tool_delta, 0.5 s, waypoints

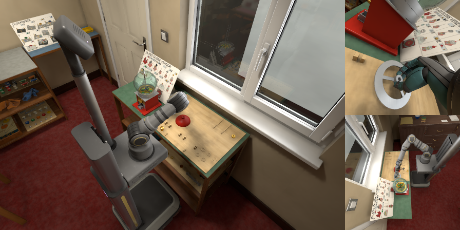R -20 1067 1045, 0 100 0, -24 0 97, 14, tips 13 25 105, 21 51 106, 6 51 105. Base. Camera 1920, 0 74 68, 100 0 0

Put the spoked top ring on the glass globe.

R493544344500500500486t502513496i498492497m500494498
